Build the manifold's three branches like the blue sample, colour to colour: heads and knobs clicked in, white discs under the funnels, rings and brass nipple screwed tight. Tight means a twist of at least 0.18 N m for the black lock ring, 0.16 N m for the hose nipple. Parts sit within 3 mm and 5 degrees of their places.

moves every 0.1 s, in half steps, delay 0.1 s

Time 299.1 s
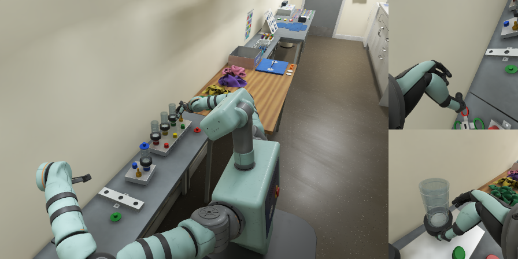C534 R476716611436577500499500600073t510494603i517580605m504580605e564659550 L393673406500600500563500422029t513489591i513432592m505464562e447646328

R476500468t504506502
R503498446t504507502
R527494457t501502501
R543494477
R542496475t499498499
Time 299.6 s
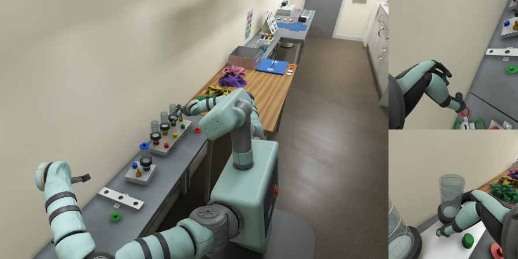C534 R475717603436577501500499600072t514499605i518585604m504584605e566658550 L393673406500600500563500422029t513489591i513432592m505464562e447646328

R533496472i500494501m500497500
R516496505i501492501m500499500
R501496546i501492502
R492498568499500498500i501496501
R489498565i500501500
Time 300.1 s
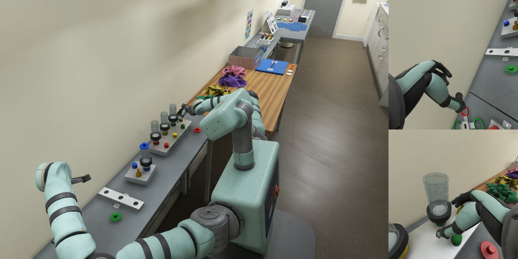C534 R480716607436577500499500600069t513498604i518579606m504580605e570656549 L393673406500600500563500422029t513489591i513432592m505464562e447646328

R482496527
R476496491
R466498482t503505501i500501500
R461498486t503506501
R476498468t504507502
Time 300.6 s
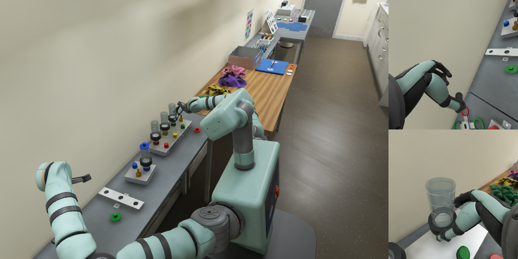C534 R474716610436577500499500600073t511494603i518580605m504580605e563660550 L393673406500600500563500422029t513489591i513432592m505464562e447646328

R501498447t504507502
R527496457t501502501
R543494477t499499500
R541496473t499498499
R533496472i499494501
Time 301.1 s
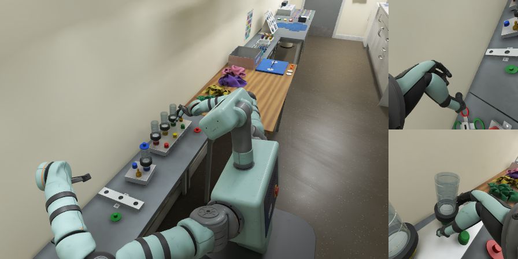C534 R477717602436577500500499600071t513499605i518586604m504581605e568658550 L393673406500600500563500422029t513489591i513432592m505464562e447646328

R516496505i500492501
R504496541i500491502e480506505
R500498536e477506506
R501498515i500501500
R503496501
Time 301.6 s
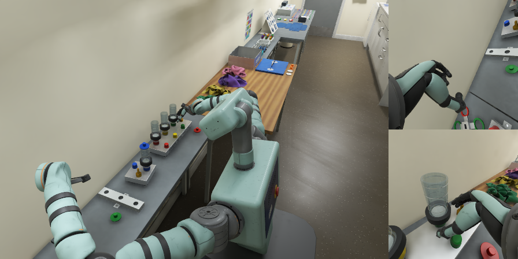C534 R480717606436577500499500600068t513498604i517578606m504580605e569656549 L393673406500600500563500422029t513489591i513432592m505464562e447646328

R503492497501500502500
hold
Ri500501500
hold
R500498500
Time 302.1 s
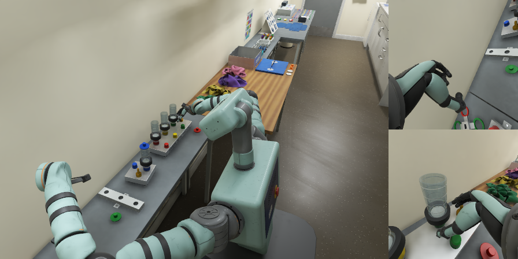C534 R480716606436577500499500600069t513498604i518580605m504580605e570656549 L393673406500600500563500422029t513489591i513432592m505464562e447646328

R497498516
R492498545
R485496541
R478496503
R471498483
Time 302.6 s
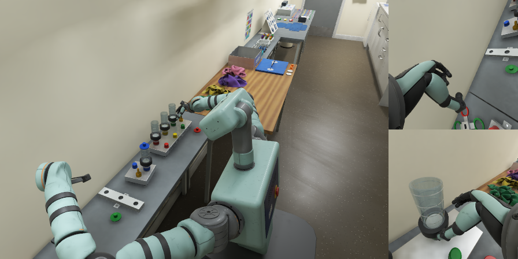C534 R478716613436577499499500600073t510494603i518581605m504580605e565659550 L393673406500600500563500422029t513489591i513432592m505464562e447646328

R459500487t504504501
R464500476t506504502
R486498454t508506502
R512496449
R536494469t500501500
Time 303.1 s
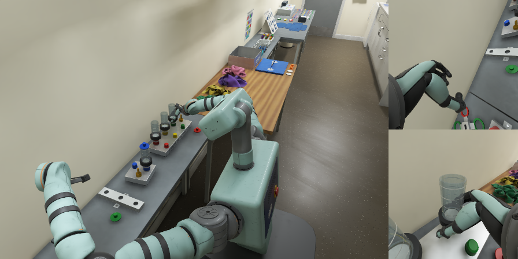C534 R472717605436577500499500600070t514499605i518581605m504581605e563660550 L392673406500600500563500422029t513489591i513432592m505464562e447646329

R545496476t499499499i500498500
R542496469i499495501
R527496486t499499500i499492502m499497500
R509496526i500490502m500499500
R497498558i500492501
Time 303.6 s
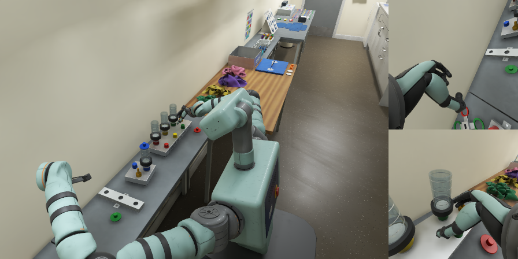C534 R481717601436576500500500600070t513498604i517582605m503580605e572655549 L393673406500600500563500422029t513489591i513432592m505464562e447646328

R491498571i500499500m500501500
R485496549i500502500
R479494507i500503500e473504501
R471496483
R461498484t504506501
